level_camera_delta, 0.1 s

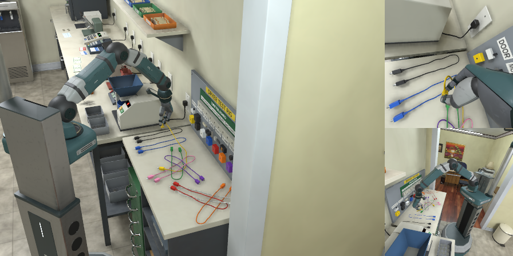R -157 1060 1899, -29 86 -42, 51 51 69, 2, tips 13 34 125, 16 57 126, 6 45 62. Base. Camera 2007, 0 50 87, 100 0 0

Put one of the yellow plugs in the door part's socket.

R508504518506476491498t502516495i502484494m500500501 B500500500
